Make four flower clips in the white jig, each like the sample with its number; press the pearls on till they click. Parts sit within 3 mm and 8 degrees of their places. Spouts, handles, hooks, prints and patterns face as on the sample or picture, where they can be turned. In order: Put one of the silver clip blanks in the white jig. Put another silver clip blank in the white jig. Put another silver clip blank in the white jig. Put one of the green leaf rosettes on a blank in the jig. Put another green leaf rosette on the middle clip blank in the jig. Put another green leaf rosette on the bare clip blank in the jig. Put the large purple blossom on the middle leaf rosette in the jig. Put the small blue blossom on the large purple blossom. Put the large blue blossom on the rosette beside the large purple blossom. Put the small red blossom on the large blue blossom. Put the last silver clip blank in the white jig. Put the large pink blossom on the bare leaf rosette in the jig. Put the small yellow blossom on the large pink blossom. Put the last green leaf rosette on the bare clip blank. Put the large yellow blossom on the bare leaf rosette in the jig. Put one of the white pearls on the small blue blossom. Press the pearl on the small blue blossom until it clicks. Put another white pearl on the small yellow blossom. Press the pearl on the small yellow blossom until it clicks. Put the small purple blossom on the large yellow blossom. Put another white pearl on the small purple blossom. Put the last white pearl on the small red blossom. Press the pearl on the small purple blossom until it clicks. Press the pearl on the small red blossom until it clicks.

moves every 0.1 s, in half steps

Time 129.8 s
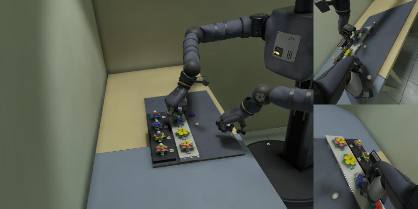C529 R508653487500600500419500442004t518532607i518559608m506544567r490541560l479541554e539591581 L559659461500600500591500459024t517481606i516426608m507457574r490460566l478461560e646602403

Rt500496501
Rt500499500i500504500m500500501r500500501l500500501
Rt500501499m500500504r500500502l500499502
R500498500m500500505r499500503l500498503
R500492500m500500505r499501503l500498503
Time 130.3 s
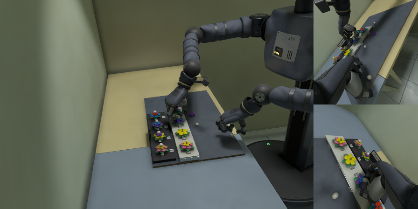C529 R508653487500600500419500442008t518530607i518564608m506543571r490541562l479539556e539591581 L559659461500600500591500459024t517481606i516426608m507457574r490460566l478461560e646602403

R500486500t499500500m500500504r500500503l501499503
R500484500r500500502l500500502
R503486499r500500502
R503490499r500499501l500500501
R500496500r500499501
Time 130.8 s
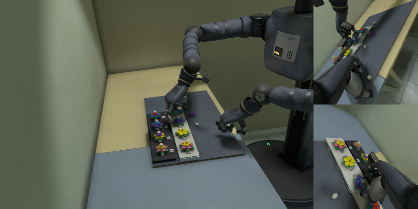C529 R509650487500600500419500442008t517530607i518564608m506543574r490541565l478539559e539589581 L559659461500600500591500459024t517481606i516426608m507457574r490460566l478461560e646602403

Rr500499501l501500501
hold
Rt500504500i500495500
Rt500505500
Ri500494500
Ri500494500
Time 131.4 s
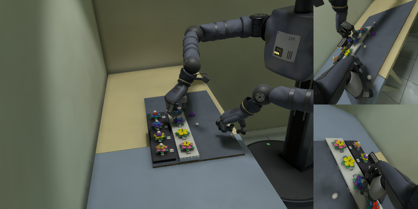C529 R508650487500600500419500442001t517535607i518559608m506543574r490540566l479539559e539589581 L559659461500600500591500459024t517481606i516426608m507457574r490460566l478461560e646602403

Rt500501500i501494500
Rt500501499i501494499
Rt500502500i501495499
Rt500503500
Rt500503500
